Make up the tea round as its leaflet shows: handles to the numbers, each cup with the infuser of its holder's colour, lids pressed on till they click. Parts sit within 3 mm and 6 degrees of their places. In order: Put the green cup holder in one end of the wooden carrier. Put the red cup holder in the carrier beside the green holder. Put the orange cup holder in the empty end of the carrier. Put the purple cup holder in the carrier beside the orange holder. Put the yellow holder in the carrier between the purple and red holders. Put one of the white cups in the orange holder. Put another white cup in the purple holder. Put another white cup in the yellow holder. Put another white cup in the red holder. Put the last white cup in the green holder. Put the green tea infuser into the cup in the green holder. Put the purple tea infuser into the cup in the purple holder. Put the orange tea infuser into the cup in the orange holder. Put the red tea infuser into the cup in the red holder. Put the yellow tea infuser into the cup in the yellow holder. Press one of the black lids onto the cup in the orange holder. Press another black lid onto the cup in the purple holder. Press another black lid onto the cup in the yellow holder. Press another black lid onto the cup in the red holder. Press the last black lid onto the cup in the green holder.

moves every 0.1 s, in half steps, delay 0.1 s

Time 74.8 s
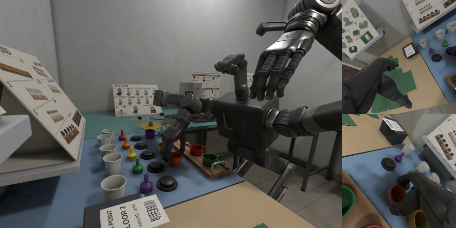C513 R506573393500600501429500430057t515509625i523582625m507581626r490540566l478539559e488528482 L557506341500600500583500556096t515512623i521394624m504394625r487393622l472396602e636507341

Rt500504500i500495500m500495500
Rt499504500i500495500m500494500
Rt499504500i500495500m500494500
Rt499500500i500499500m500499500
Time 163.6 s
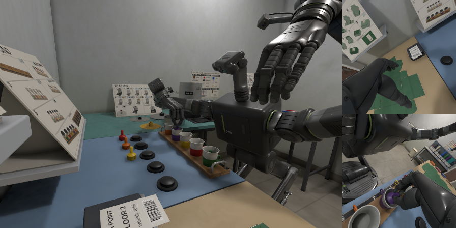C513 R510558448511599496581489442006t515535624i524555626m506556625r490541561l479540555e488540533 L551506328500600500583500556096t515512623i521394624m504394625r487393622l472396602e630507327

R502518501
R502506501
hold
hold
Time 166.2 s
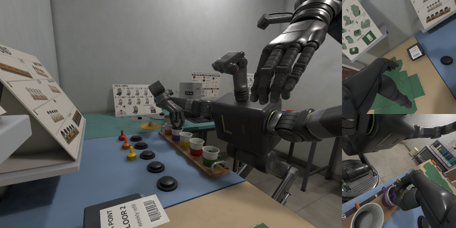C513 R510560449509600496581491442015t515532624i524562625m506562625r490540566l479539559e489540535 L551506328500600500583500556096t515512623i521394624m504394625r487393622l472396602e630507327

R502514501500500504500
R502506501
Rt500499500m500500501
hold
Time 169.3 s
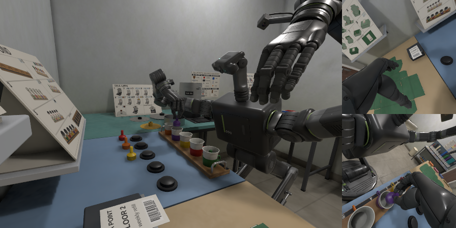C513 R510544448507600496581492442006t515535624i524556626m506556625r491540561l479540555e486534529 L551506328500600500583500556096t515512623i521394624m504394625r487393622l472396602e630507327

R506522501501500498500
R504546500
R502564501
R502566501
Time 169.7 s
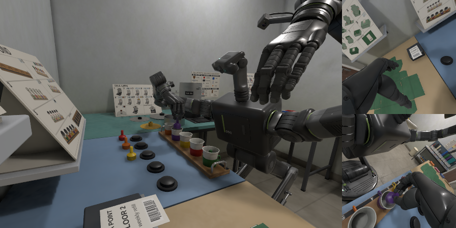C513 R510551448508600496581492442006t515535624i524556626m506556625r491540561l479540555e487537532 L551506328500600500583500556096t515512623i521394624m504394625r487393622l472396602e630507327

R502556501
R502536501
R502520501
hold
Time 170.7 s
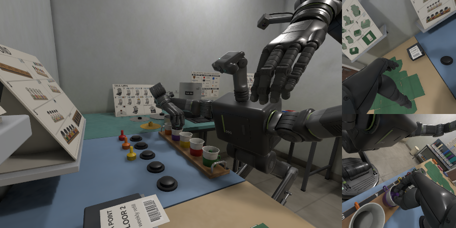C513 R510562448508600496581492442006t515535624i524556626m506556625r491540561l479540555e488541534 L551506328500600500583500556096t515512623i521394624m504394625r487393622l472396602e630507327

Rt500499500i500501500m500501500
Rt500498500i500502500m500502500
Rt500498500i500503500m500503500
R502496501
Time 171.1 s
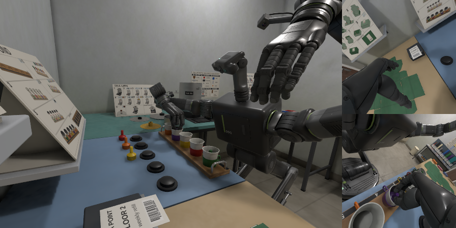C513 R510562448508600496581492442009t514533624i524557626m506557625r491540561l479540555e488541534 L551506328500600500583500556096t515512623i521394624m504394625r487393622l472396602e630507327

R502488501
R502480501t500500499m500501500
R502470501t500501500i500502500m500501500r500500501l500500501e497486494
R502466501m500501500r500500502l500500502
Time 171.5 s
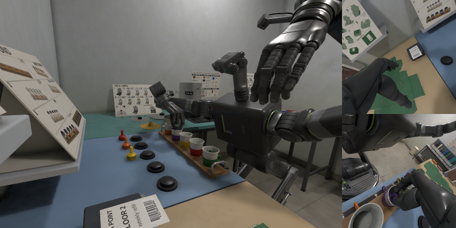C513 R510559448508600496581491442012t514532624i524559626m506559625r491540561l479540555e488539533 L551506328500600500583500556096t515512623i521394624m504394625r487393622l472396602e630507327

R501474503i500502499m500501500l500499503
Rt501500500i500500499r500500502
Rr500500502l500500502
Rl500500501
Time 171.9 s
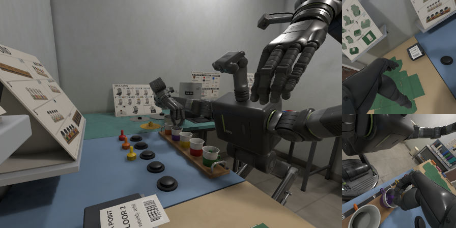C513 R510555448508600496581492442012t515533624i524561625m506560625r491540564l478539559e488538532 L551506328500600500583500556096t515512623i521394624m504394625r487393622l472396602e630507327

Rr499500502
R498494499t500494500i500506500m500506500l501500501
R490490497t500492500i500508500m500508500r500500501
R474488489
R453490482500504500500
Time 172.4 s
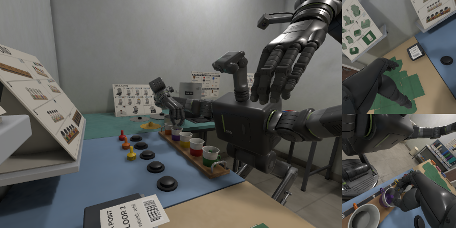C513 R508554447508600496581492442026t515526624i524567625m506567625r490540566l479539560e487538531 L551506328500600500583500556096t515512623i521394624m504394625r487393622l472396602e630507327

R432494474499508502500t500499500
R413496470499512502500e484496468
R402496466499516502500e483494462
R398496464501518503500e481494457
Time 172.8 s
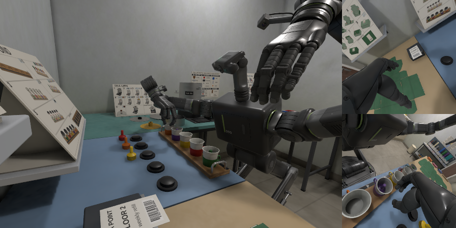C513 R494553442507600495577491437028t515525624i524568625m506568625r490540566l479539560e484537525 L551506328500600500583500556096t515512623i521394624m504394625r487393622l472396602e630507327

R399498462501518503500e481496449
R401498463499516502500e482494448
R401498463499516502500e484492444
R400500465499518502500e482492436
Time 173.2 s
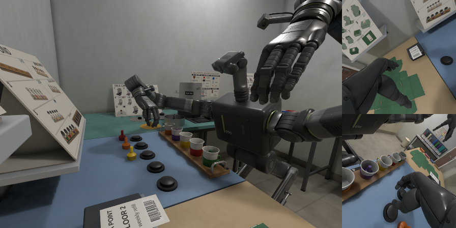C513 R473553434507600494569491428028t515525624i524568625m506568625r490540566l479539560e480536515 L551505328500600500583500556096t515512623i521394624m504394625r487393622l472396602e630507327

R403508464501518503500e486494436
R411522466501516503500e488498437
R430534473501514503500e492504454
R455542485499512502500
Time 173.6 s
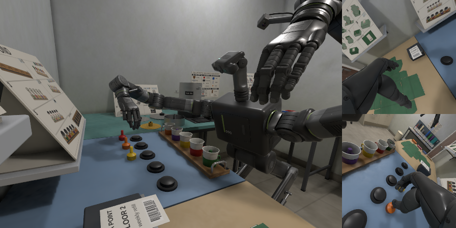C513 R454556427506600494561492421028t515525624i524568625m506568625r490540566l479539560e478536503 L551506328500600500583500556096t515512623i521394624m504394625r487393622l472396602e630507327

R478534494
R494516499
R502502501
hold
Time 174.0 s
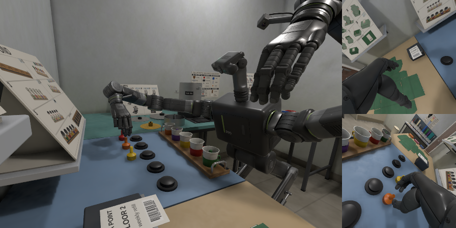C513 R450562426505600494557492419028t515525624i524568625m506568625r490540566l479539560e478538503 L551505328500600500583500556096t515512623i521394624m504394625r487393622l472396602e630507327

hold
R502512501500502500500t500503500i500498500m500497500
R503524499t500505500i500496500m500495500
R502528501t500505500i500496500m500495500
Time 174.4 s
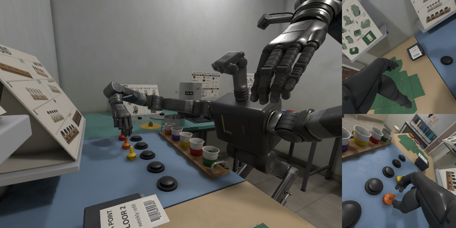C513 R450564426505600494557492418026t515526624i524568625m506567625r490540566l479539560e478539503 L551506328500600500583500556096t515512623i521394624m504394625r487393622l472396602e630507327

R502520501t500504500i500496500m500495500
Rt500504500i500496500m500495500
R502502501t500504500i500496500m500495500
Rt500504500i500495500m500494500
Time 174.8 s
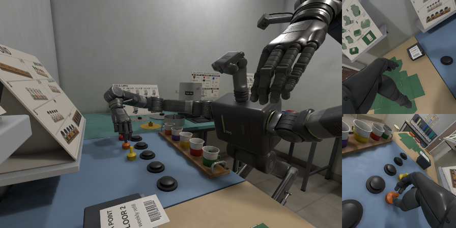C513 R450568425505600494557492418013t515532624i524562625m506560626r490540566l479539560e478541504 L551506328500600500583500556096t515512623i521394624m504394625r487393622l472396602e630507327

Rt500504500i500495500m500494500
Rt500504500i500495500m500494500
Rt500502500i500495500m500499499
Rt500499500m500500499
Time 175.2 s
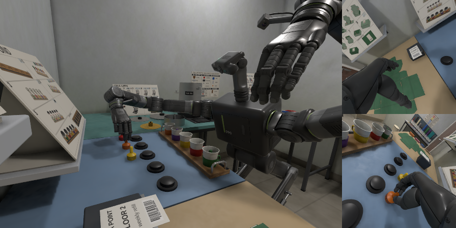C513 R450568426505600494557492418006t515535625i524557626m506555626r490540566l479539560e478541504 L551506328500600500583500556096t515512623i521394624m504394625r487393622l472396602e630507327

Rt500505498i499498499m500497498r500500499l500500499
Rt500506498i499499499m500496499r500500497l500500497
Rt500507498
Rr500500497
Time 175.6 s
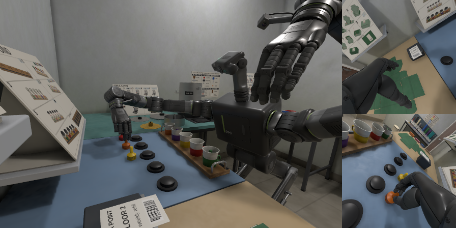C513 R450568426505600494557492418006t515535624i524557625m507554625r490540564l479539558e478541504 L551506328500600500583500556096t515512623i521394624m504394625r487393622l472396602e630507327

R502496501t500505499l500501498
R503486502r499501498
R503470502
R507448504
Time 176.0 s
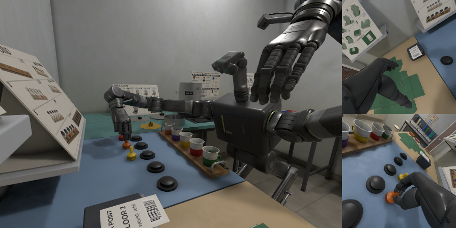C513 R450566426505600494557492418006t515535625i524557626m507554626r490541561l479540556e478540504 L551506328500600500583500556096t515512623i521394624m504394625r487393622l472396602e630507327

R511432509500498500500
R526420522500494500500e505464507
R544418535500494500500e506464525
R560432551500494500500e512478551
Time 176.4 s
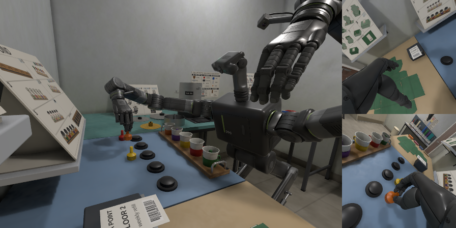C513 R455551429505600494559492420006t515535625i524557626m507554626r490541561l478541555e479533506 L551505328500600500583500556096t515512623i521394624m504394625r487393622l472396602e630507327

R573454561500492500500e515496565
R581476568500492500500e520506577
R586488571500492500500e525510580
R586496571501492498500e530514580
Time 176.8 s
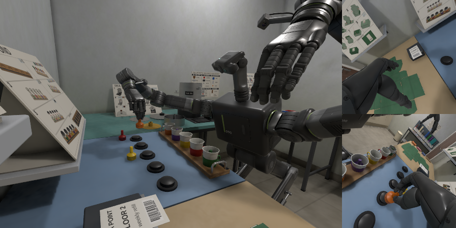C513 R468545440504600494562493422006t515535625i524557626m507554626r490541561l478541555e483533521 L551506328500600500583500556096t515512623i521394624m504394625r487393622l472396602e630507327

R586496571501492498500e533514575
R584498570501492498500e536514572
R584498570501492498500e543508574
R582498569499492497500
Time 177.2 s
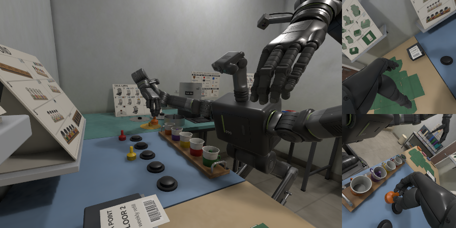C513 R484545455504600494567493426006t515535625i524557626m507554626r490541561l478541555e490535537 L551505328500600500583500556096t515512623i521394624m504394625r487393622l472396602e630507327

R578498564499494497500
R563500551501494498500
R549500538
R529498522
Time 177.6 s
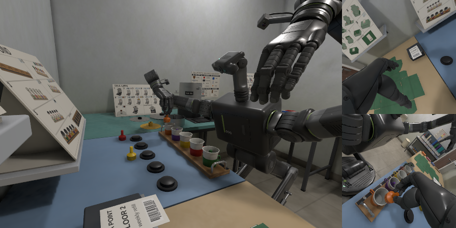C513 R498545467505600494570493429006t516535625i524557626m507554626r490541561l478541555e498537547 L551505328500600500583500556096t515512623i521394624m504394625r487393622l472396602e630507327

R511498509
hold
hold
R500508500498498499500
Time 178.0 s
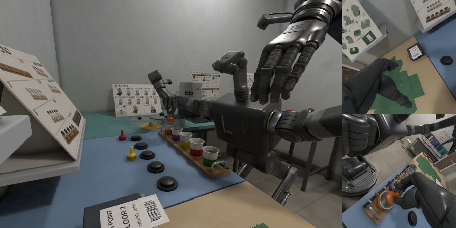C513 R501545468505600495570492429006t516535625i524557626m507554626r490541561l478541555e499537548 L551506328500600500583500556096t515512623i521394624m504394625r487393622l472396602e630507327

R500522500
R500546500
R500562500
R500564500
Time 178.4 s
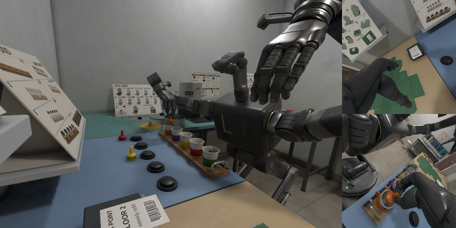C513 R500551468506600494570492429006t516535625i524557626m507554626r490541561l478541555e502539551 L551506328500600500583500556096t515512623i521394624m504394625r487393622l472396602e630507327

R502554501
R502534501
R502518501
hold
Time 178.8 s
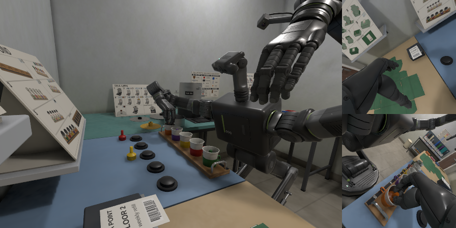C513 R500561468506600494570492429006t516535625i524557626m507554626r490541561l478541555e504540553 L551506328500600500583500556096t515512623i521394624m504394625r487393622l472396602e630507327

hold
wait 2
R503498499
Rt500503500m500499500
R503496499t500501500i500499500m500499500
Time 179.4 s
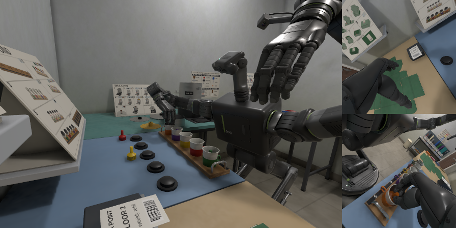C513 R500562468506600494570492429006t515535625i524557626m507555626r490541561l478541555e504540553 L551506328500600500583500556096t515512623i521394624m504394625r487393622l472396602e630507327

Rt500499500i500501500m500501500
Rt500498500i500502500m500502500
Rt500498500i500503500m500503500
Rt500497500i500503500m500503500
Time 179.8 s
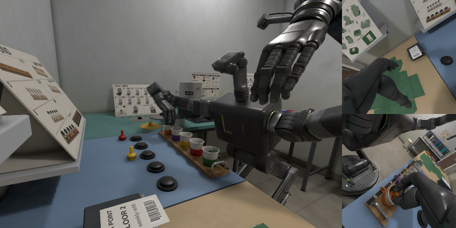C513 R500562468506600494570492429010t515533625i524559626m507556626r490541561l478541555e504540553 L551506328500600500583500556096t515512623i521394624m504394625r487393622l472396602e630507327

R502494501t500499500m500503500r500500501
R502484501
R502474501m500502500
R503466499m500502500r500500502l500500501
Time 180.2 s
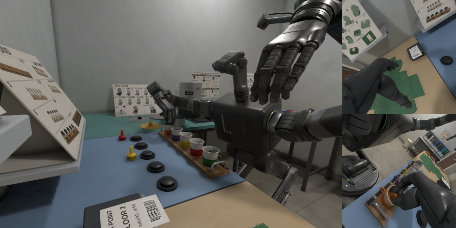C513 R500559468506600494570492429013t515532625i524561626m507559626r490541562l478541555e503540553 L551506328500600500583500556096t515512623i521394624m504394625r487393622l472396602e630507327

R503468499t500501500l500499503
Rr500499503
R502494501r500500502l501499503
Rt500501499m500500499r500500502
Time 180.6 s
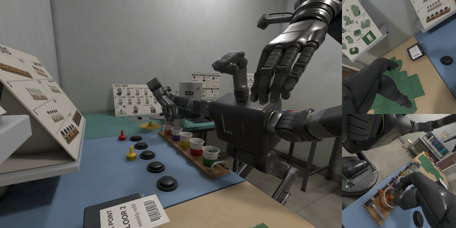C513 R500555468506600494570492429013t515533625i524561626m507561625r490541565l479539559e502539551 L551506328500600500583500556096t515512623i521394624m504394625r487393622l472396602e630507327

hold
R500498500t500499500i500501500m500501500
R494492499t500493500i500507500m500507500
R484488495499502502500t500492500m500508500
R462488489499506502500
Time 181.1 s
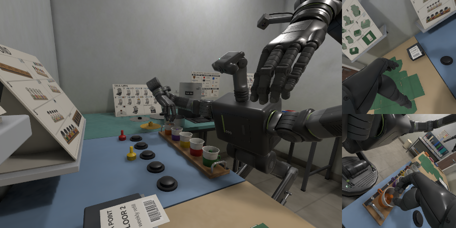C513 R499554468506600494570492429023t515528624i524566626m507566625r490541566l479539559e501539551 L551506328500600500583500556096t515512623i521394624m504394625r487393622l472396602e630507327

R439492485500510500500
R417494479500516500500e469494466
R403496476502520501500e468490463
R398496473501524503500
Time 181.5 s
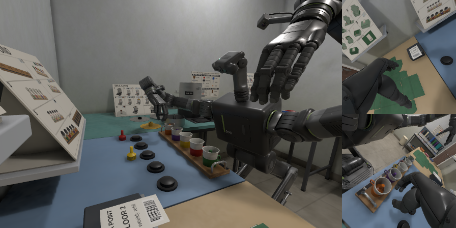C513 R483553464505600494562492422028t515526624i524568626m507569625r490541566l479539560e496538545 L550506328500600500583500556096t515512623i521394624m504394625r487393622l472396602e630507327

R396498472499526502500
R395498473499526502500
R395498473499526502500
R397498474501526503500
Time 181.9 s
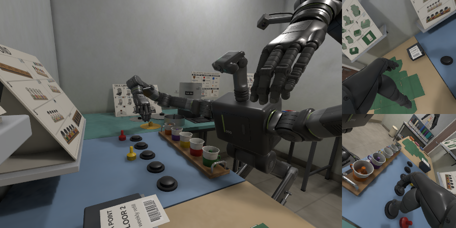C513 R462553458504600493548491413028t515525624i524568626m507569625r490541566l479539560e489538535 L550506328500600500583500556096t515512623i521394624m504394625r487393622l472396602e630507327

R400502474501526503500
R404512474501526503500e473492447
R414526477499524502500e478496455
R439536485499520502500e489504475
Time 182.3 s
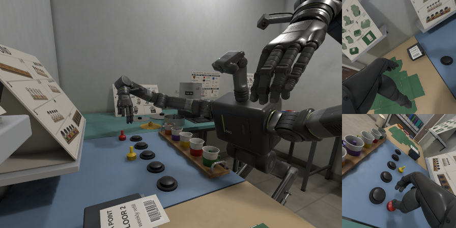C513 R442556453503600492532492406028t515525624i524568626m507569625r490541566l479539560e484537525 L551506328500600500583500556096t515512623i521394624m504394625r487393622l472396602e630507327

R467540492501514503500
R489526498501508503500
hold
hold
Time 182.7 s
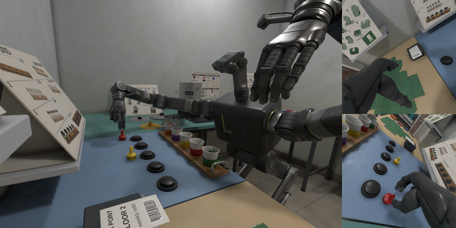C513 R438562452502600493525492404028t515525624i524568626m507569625r490541566l479539560e484539524 L551505328500600500583500556096t515512623i521394624m504394625r487393622l472396602e630507327

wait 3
R503496499
hold
hold
R503510499t500505500i500494500m500495500
R503522499
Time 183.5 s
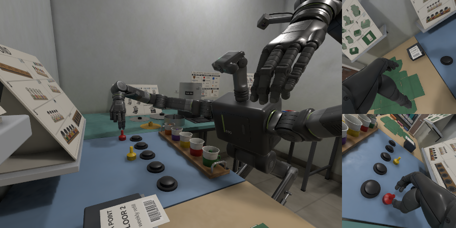C513 R438563451502600492525492404026t515526624i524567626m507568625r490541566l479539560e484539524 L551506328500600500583500556096t515512623i521394624m504394625r487393622l472396602e630507327

R503528499i500494500m500495500
R503520499t500504500i500494500m500495500
R503510499t500503500i500494500m500495500
Rt499503500i500494500m500495500
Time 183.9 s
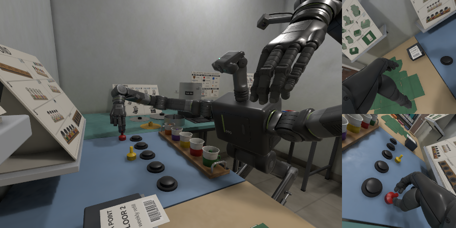C513 R438567451502600493525492404013t516532624i524559626m507561625r490541566l479539560e484541525 L551506328500600500583500556096t515512623i521394624m504394625r487393622l472396602e630507327

Rt499504500i500493499m500495500
Rt500504500i500493499m500495500
Rt501500500m500495500
Rt500501500i499499500m500499500
